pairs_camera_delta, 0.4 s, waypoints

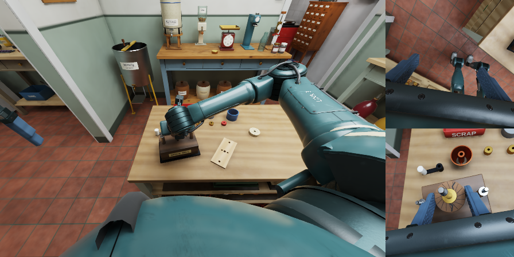R -68 5 537, -16 13 98, 97 -17 18, 55. L -421 43 283, 0 70 72, 92 -28 27, 110. Base. Head -23 46. Camera 533, 0 -70 -72

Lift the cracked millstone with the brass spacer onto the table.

R: position x=+10 y=-73 z=-67 grip=-11 | L: position x=+0 y=+0 z=+0 | base forward=+0 left=+0 turn_left=+0.0 | head pan=+0.1 tilt=+0.0
